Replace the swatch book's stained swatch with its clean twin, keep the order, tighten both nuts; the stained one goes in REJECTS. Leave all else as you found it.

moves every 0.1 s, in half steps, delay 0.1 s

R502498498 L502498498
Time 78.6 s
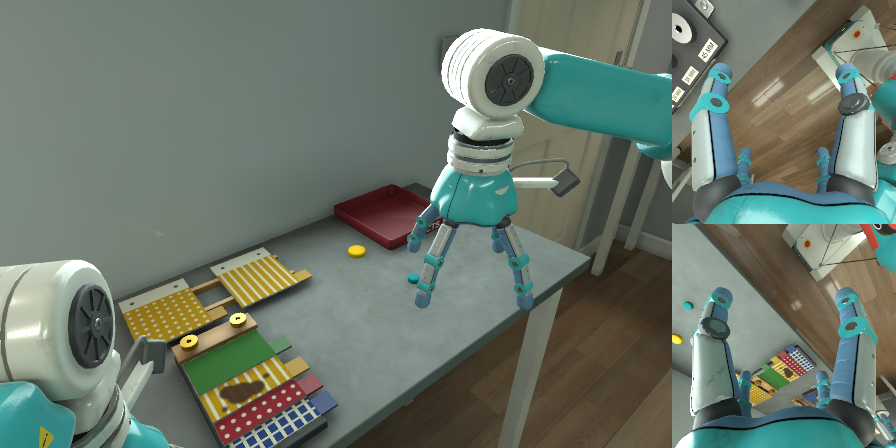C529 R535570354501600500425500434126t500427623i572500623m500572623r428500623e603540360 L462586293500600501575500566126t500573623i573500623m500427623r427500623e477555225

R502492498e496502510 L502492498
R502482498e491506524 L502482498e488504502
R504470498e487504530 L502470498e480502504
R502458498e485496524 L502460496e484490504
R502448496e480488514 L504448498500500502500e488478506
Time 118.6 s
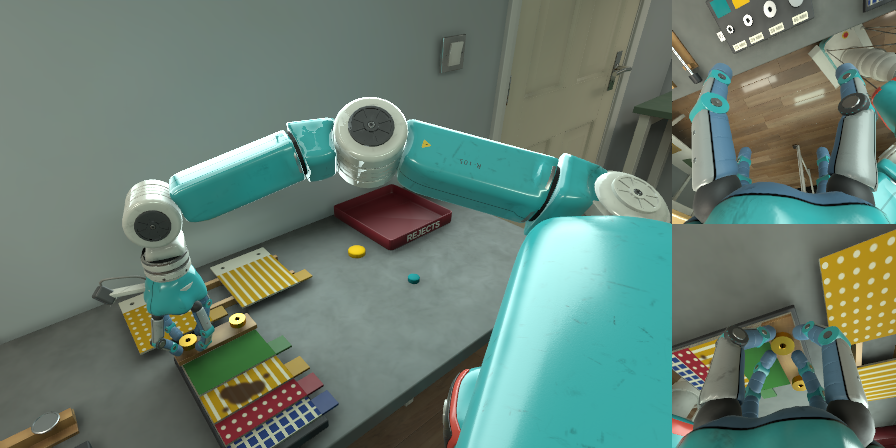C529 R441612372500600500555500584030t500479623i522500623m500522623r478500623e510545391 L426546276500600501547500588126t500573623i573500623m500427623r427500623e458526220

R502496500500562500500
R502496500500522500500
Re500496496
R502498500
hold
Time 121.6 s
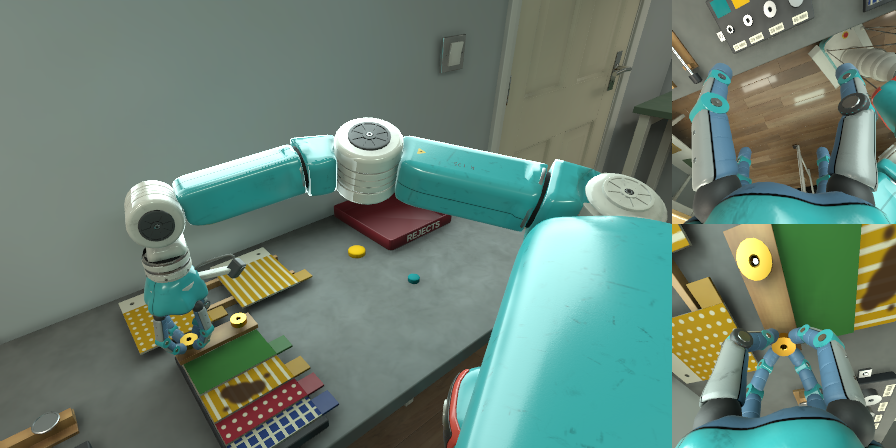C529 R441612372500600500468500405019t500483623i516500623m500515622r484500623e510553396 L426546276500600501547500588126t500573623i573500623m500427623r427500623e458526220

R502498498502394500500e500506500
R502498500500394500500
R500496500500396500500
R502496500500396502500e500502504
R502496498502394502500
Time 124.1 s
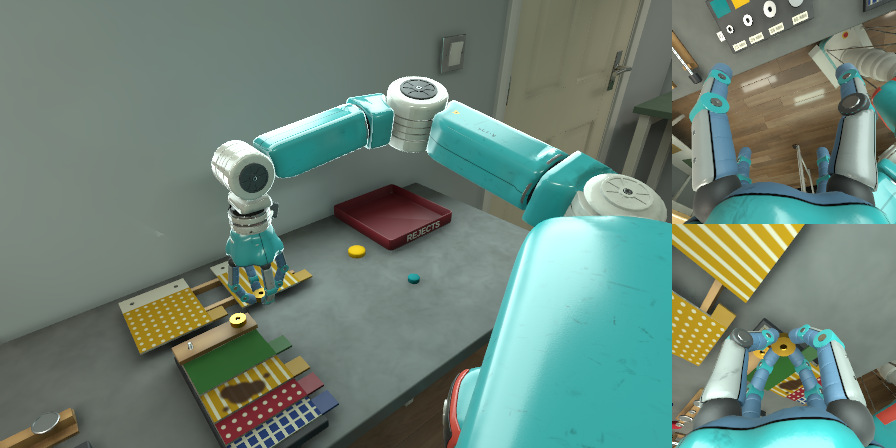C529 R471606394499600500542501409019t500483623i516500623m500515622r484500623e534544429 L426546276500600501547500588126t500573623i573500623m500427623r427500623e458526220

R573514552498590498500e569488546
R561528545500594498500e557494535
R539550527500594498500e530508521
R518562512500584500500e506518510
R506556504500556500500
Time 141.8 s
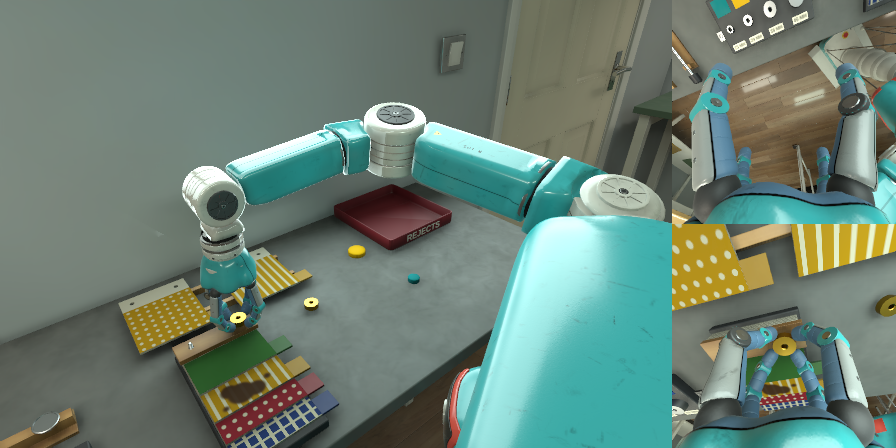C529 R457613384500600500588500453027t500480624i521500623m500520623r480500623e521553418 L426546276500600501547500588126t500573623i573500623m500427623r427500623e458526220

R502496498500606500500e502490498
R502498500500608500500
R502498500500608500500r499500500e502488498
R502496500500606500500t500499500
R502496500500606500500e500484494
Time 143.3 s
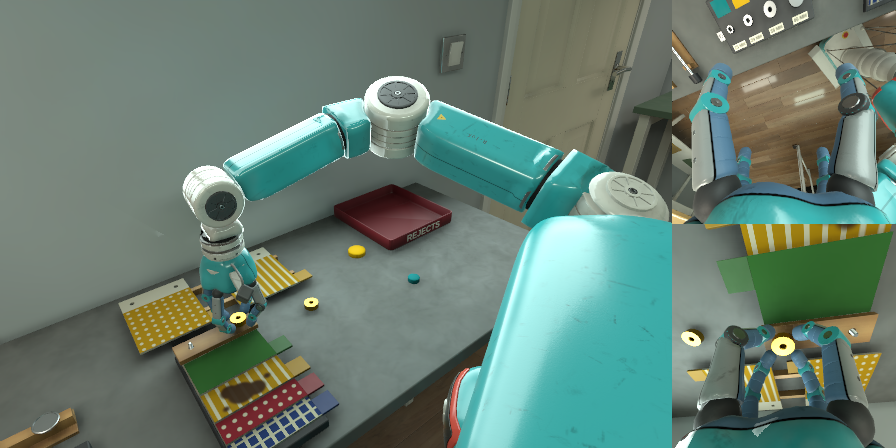C529 R457612384500600500412500547030t500478624i522500623m500521623r478500623e521543414 L426546276500600501547500588126t500573623i573500623m500427623r427500623e458526220

R502498500498606500500
R500496500498606502500
R502496500500608500500e500484490
R502496498500608500500
R502496498500606500500e500480486
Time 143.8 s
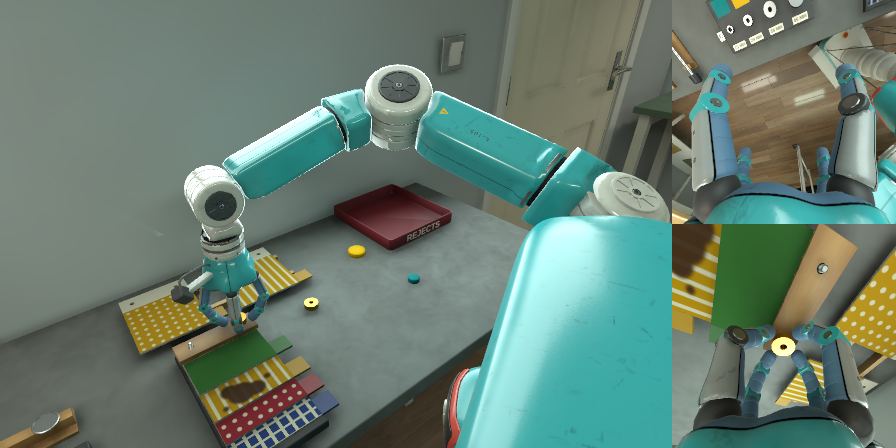C529 R457613384500600500493500600030t500478624i522500623m500521623r478500623e521538411 L426546276499600501547500588126t500573623i573500623m500427623r427500623e458526220

R502498500500606500500
R502498500500606500500
R502496500500598500500e500480482
R502496500500562500500
R500496498500522502500
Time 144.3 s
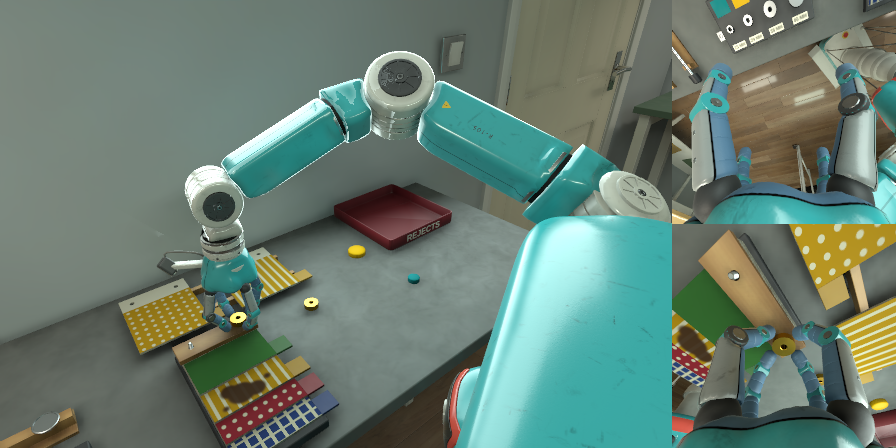C529 R458613384500600500569500572030t500478624i522500623m500521623r478500623e521534407 L426546276500600500547500588126t500573623i573500623m500427623r427500623e458526220

hold
R502496500500500500500
Rt500505500i497500501m500495500r504500500
R502498500500498500500t500506500i496500501r505500500
R502498500500492500500t500506500i495500500m500494500r505500500
R502498498500480500500t500506500i494500500m500494500r505500500
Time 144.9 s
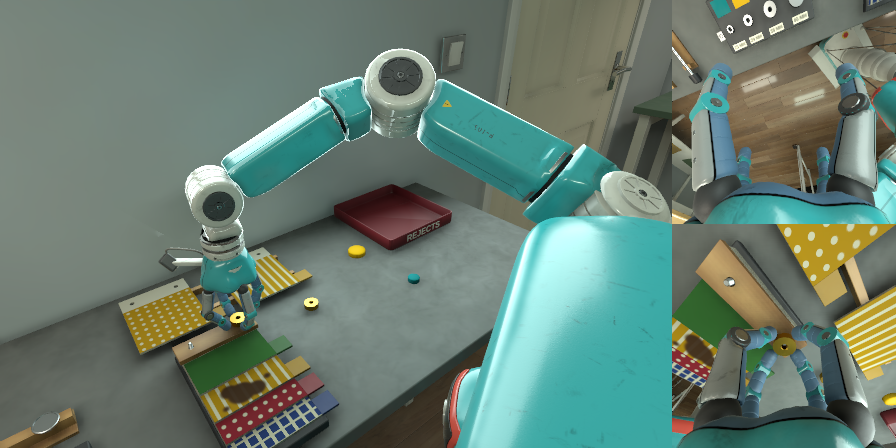C529 R458613384500600500572500570023t500482624i519500624m500518624r481500623e521533407 L426546276500600501547500588126t500573623i573500623m500427623r427500623e458526220

R502498498500464500500t500501500i494500500m500499500r505500500
R502498500500436500500t500504498i496500498m500494497r504500498
R502498500500410500500t500509495i489500494m500486493r511500494
R502498500500398500500t500514492i482500489m500480489r518500490e500516512
R502496500500396500500t500515492i480500488m500478488r520500489
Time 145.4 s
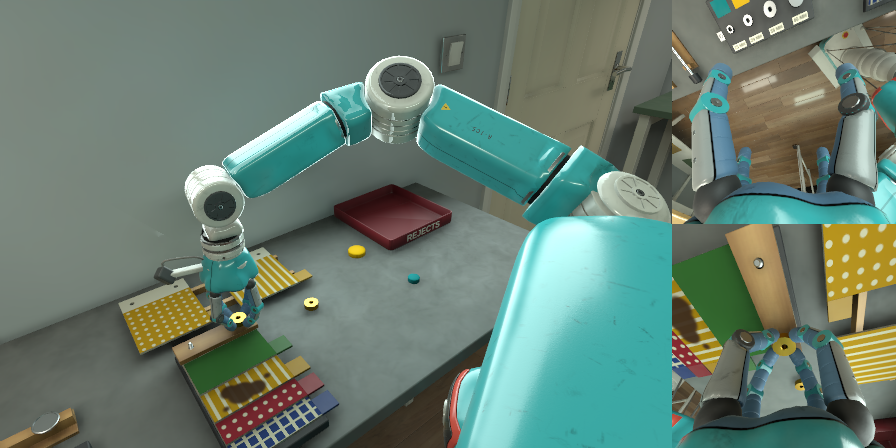C529 R458613384500600500532500595020t500484624i517500624m500517624r483500623e521536410 L426546276500600501547500588126t500573623i573500623m500427623r427500623e458526220

R500496500502394500500i481500489
R500496500500394502500e498516510
R502496500500396502500
R502496498500394500500
R502496498500394500500e498514506
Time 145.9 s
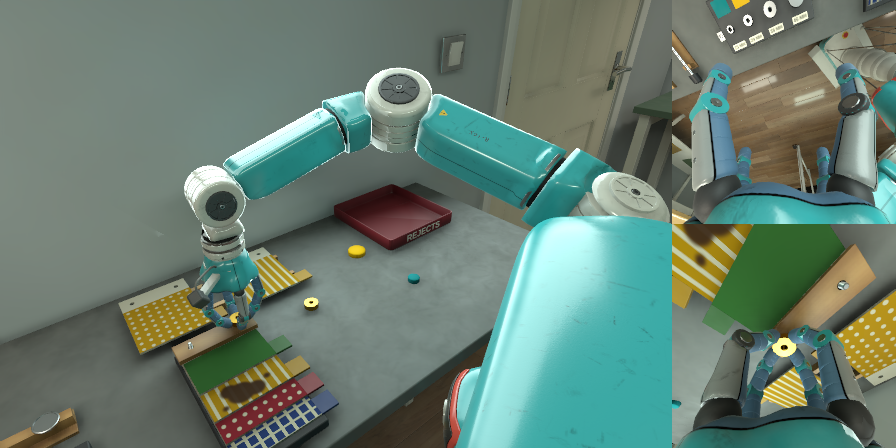C529 R458613384500600500438500578018t500485623i516500623m500517623r484500623e522540413 L426546276499600501547500588126t500573623i573500623m500427623r427500623e458526220

R502496498500396500500
R502496498502394500500
R502496498500394500500
R502496498500394500500e502510506
R502496498500396502500
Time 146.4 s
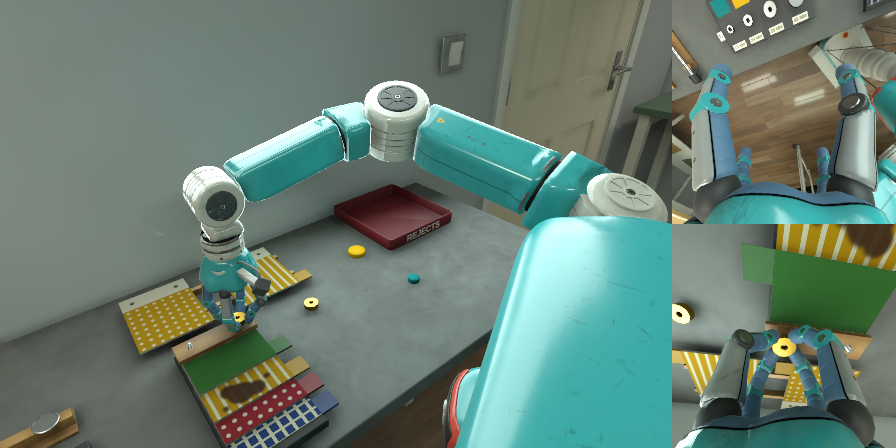C529 R458613384500600500402500480018t500485623i516500623m500517623r484500623e521546415 L426546276500600501547500588126t500573623i573500623m500427623r427500623e458526220

R502496498500396502500
R502496498500394500500e498514504
R502496498502394500500
R502496498502396500500e500508502
R502496498500394500500
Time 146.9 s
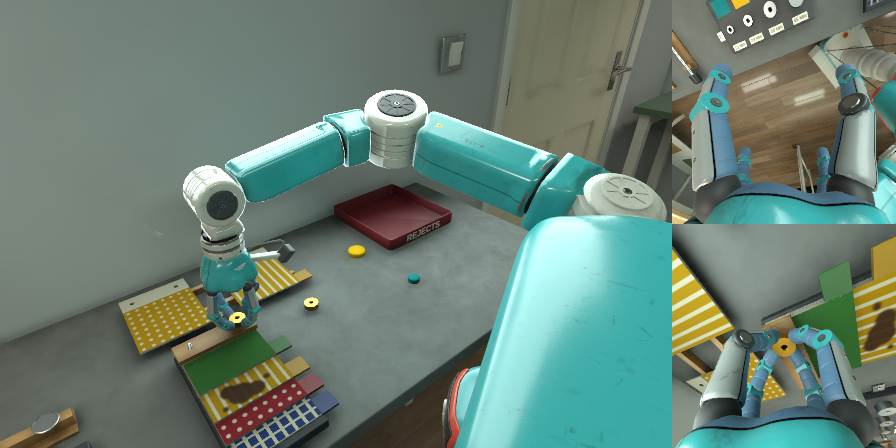C529 R457613384500600500454500411018t500485623i516500623m500517623r484500623e521549417 L426546276500600501547500588126t500573623i573500623m500427623r427500623e458526220

R502496498500394500500
R502494498500394500500e500508502
R502496498500396500500
R502496498500396502500
R502494498500394502500e500504502
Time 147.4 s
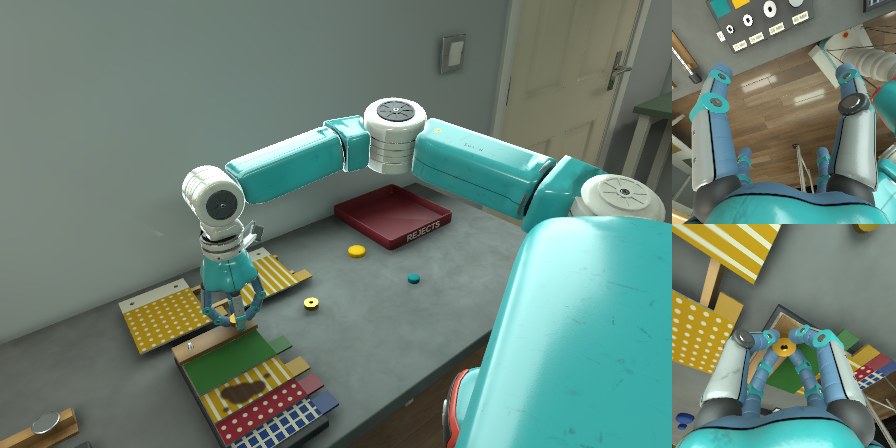C529 R457613384501600500550500413018t500485623i516500623m500517623r484500623e521552417 L426546276500600500547500588126t500573623i573500623m500427623r427500623e458526220

R502494498502394500500
R502496498502394500500
R502496500500394500500
R502494500500402502500e502506504
R502496500500440502500
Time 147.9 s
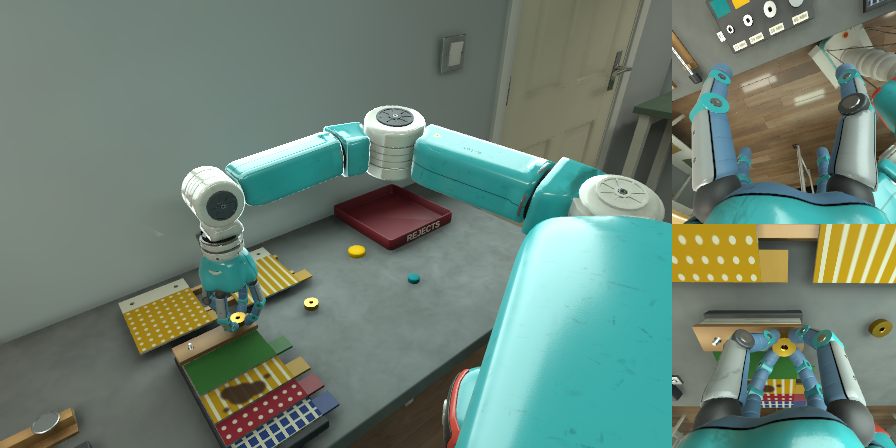C529 R457612384500600500600500495018t500485623i516500623m500517623r484500623e521554418 L426546276500600501547500588126t500573623i573500623m500427623r427500623e458526220

R502496500500478500500
hold
hold
R502494500500510500500t500511495i486500493m500484492r515500493
R502494500500524500500t500504499i495500498m500494498r505500498
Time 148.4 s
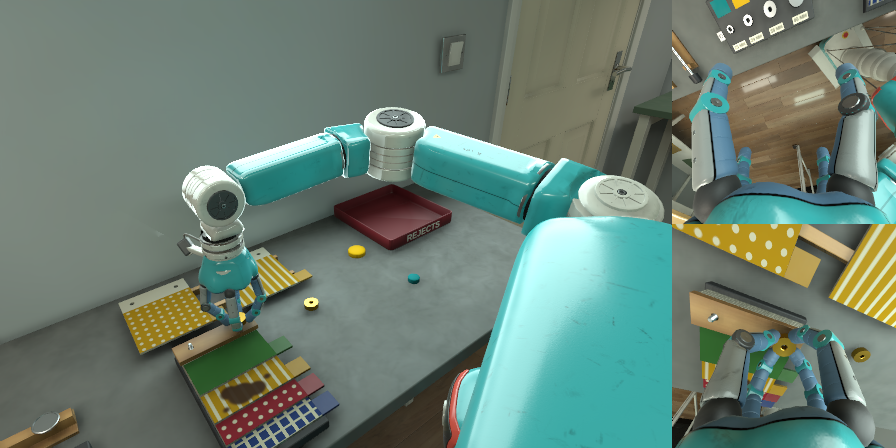C529 R457612384500600500597500522018t500485623i516500623m500517623r484500623e521555418 L426546276500600501547500588126t500573623i573500623m500427623r427500623e458526220

R502496500500558500500t500499500i501500500m500501500r499500500
R502496500500590500500t500498500i502500500m500502500r498500500e498488496
R502496500500604500500t500497499i503500499m500503499r497500499
R502496500500606500500t500496499i504500499m500504499r496500499
R502498500500606500500t500495500i505500500r496500500e500492498
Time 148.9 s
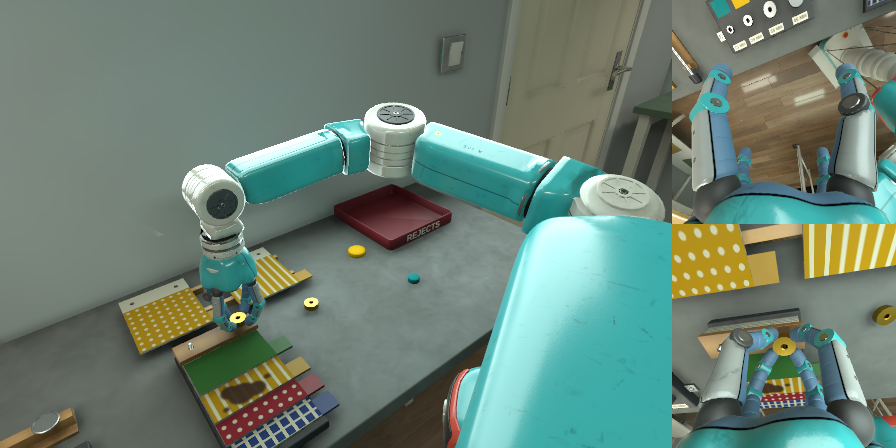C529 R457612384500600500592500462024t500482624i518500623m500520624r481500623e521553418 L426546276500600501547500588126t500573623i573500623m500427623r427500623e458526220

R502498498500606500500t500497500i503500500r498500500
R502498498500606500500m500501500e500488496
R502498498500606500500
R500496500500608500500
R502496500498608500500e502488498
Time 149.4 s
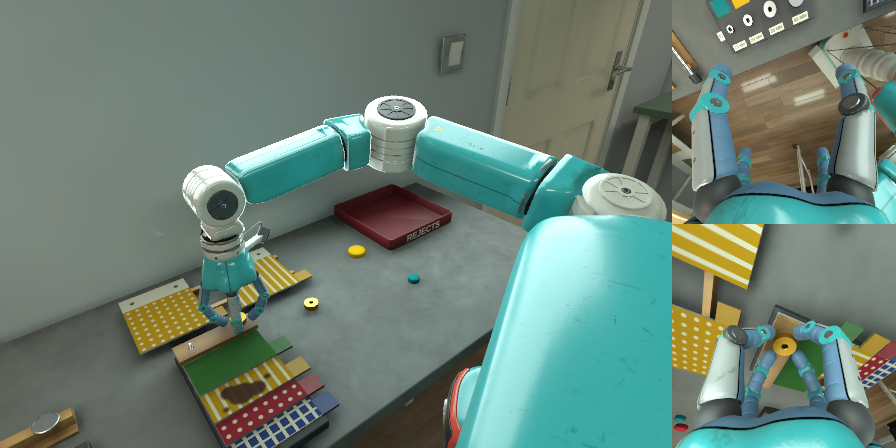C529 R458612384500600500517500401031t500478623i522500623m500522623r478500623e521550417 L426546276500600501547500588126t500573623i573500623m500427623r427500623e458526220

R502496500498606500500
R502496498500606500500
R502498498500606500500e500486494
R502498500500606500500
R502496500500606500500
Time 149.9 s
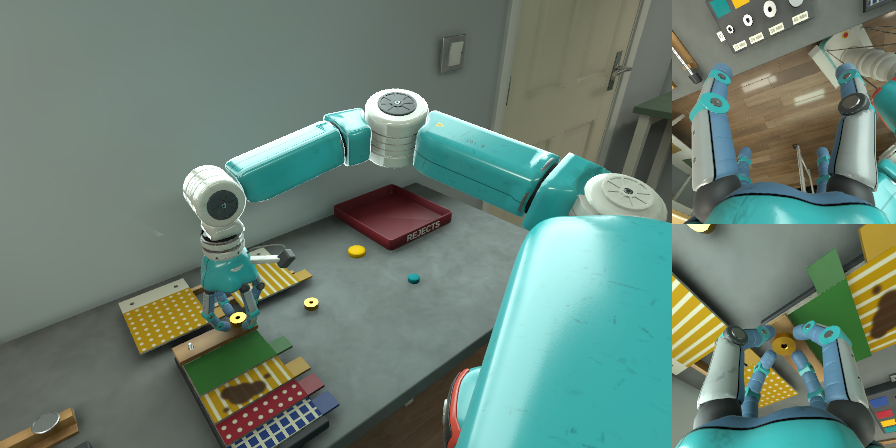C529 R457612384500600500419500441031t500478623i522500623m500522623r478500623e521546416 L426546276500600501547500588126t500573623i573500623m500427623r427500623e458526220

R502498500500608500500e500484492
R500496498498608500500
R500496498498606500500
R502498500500606500500e500482490
R502496500500606500500
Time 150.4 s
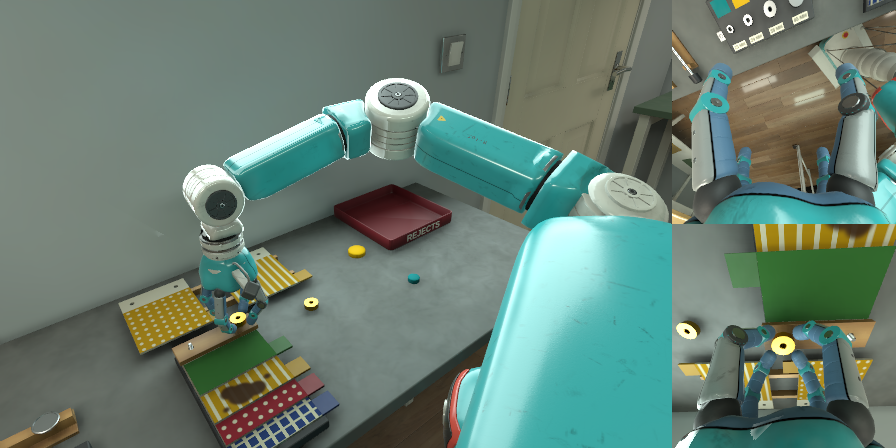C529 R457612384500600500404500528031t500478623i522500623m500522623r478500623e521544414 L426546276500600501547500588126t500573623i573500623m500427623r427500623e458526220

R502496498500606500500
R502498500500606500500
R502498500500606500500e500482488
R502496498500606500500
R502496498500608500500
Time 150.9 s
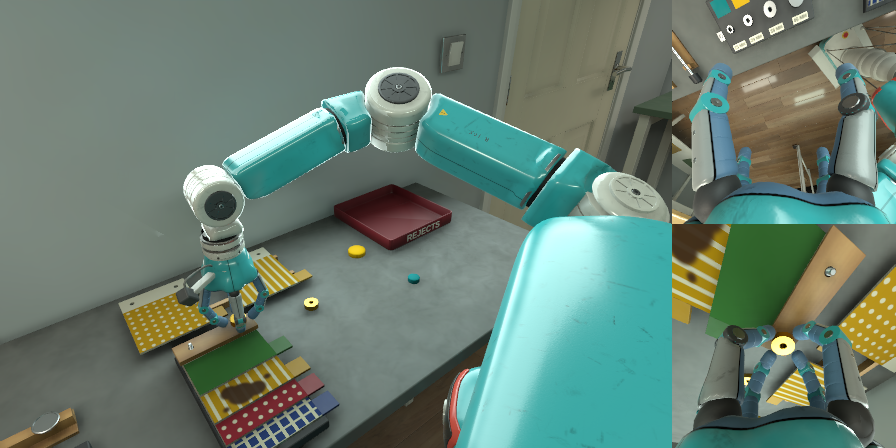C529 R458612384500600500472500596031t500478623i522500623m500522623r478500623e521539412 L426546276500600500547500588126t500573623i573500623m500427623r427500623e458526220

R502498500500608502500e500480486
R500496500498606502500
R502496500498598500500
R502498500500562500500
hold
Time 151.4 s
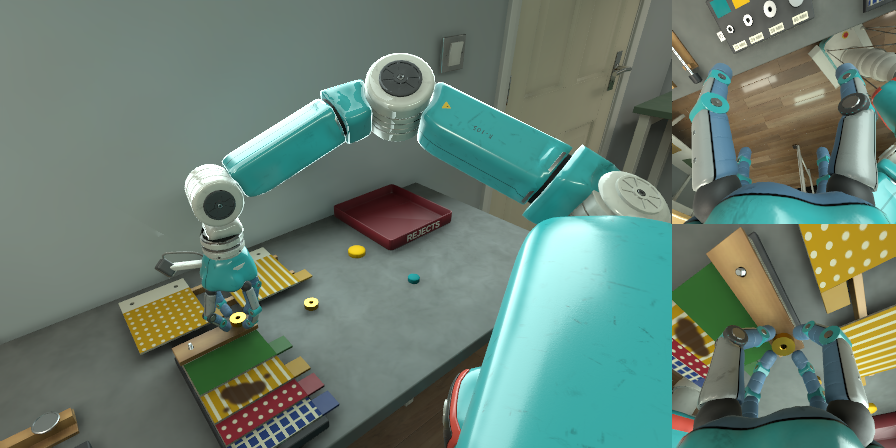C529 R458612384500600500565500576031t500478623i522500623m500522623r478500623e521534408 L426546276500600501547500588126t500573623i573500623m500427623r427500623e458526220

hold
hold
R502498500500498500500t500505500i496500500m500495500r504500500
R502498500500494500500
R502496500500482500500t500505500r504500500
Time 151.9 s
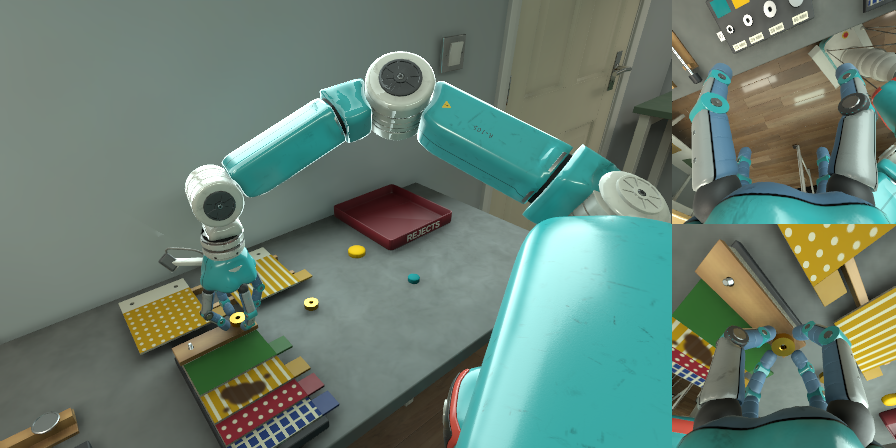C529 R457612384500600500571500570027t500480623i521500623m500521623r479500623e521534408 L426546276500600501547500588126t500573623i573500623m500427623r427500623e458526220

R502496498500464500500t500505500i496500500m500495500r504500500e500500500
R502498498500434500500t500501500i496500501m500495500r499500500
R502498500502408500500m500500499r499500500
R502498500500398500500t500504498i497500498m500495497r505500498
R502498500500396500500t500511495i490500494m500488494r513500495e500516512
